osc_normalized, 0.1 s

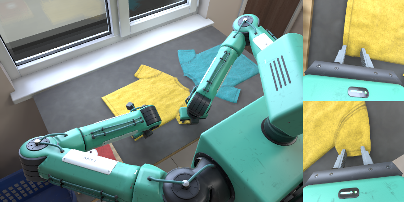R 399 -84 17, 30 -16 -94, -47 -89 1, 41. L 460 143 17, 35 2 -94, 4 -100 0, 41. Base. Camera -38 426 921, 53 -36 -77, -55 -83 2

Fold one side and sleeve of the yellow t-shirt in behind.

[0.002, 0.003, 0.000, 0.000, 0.000, 0.000, 0.36, -0.001, -0.011, 0.000, 0.000, 0.000, 0.000, 0.37, 0.000, 0.000, 0.000]
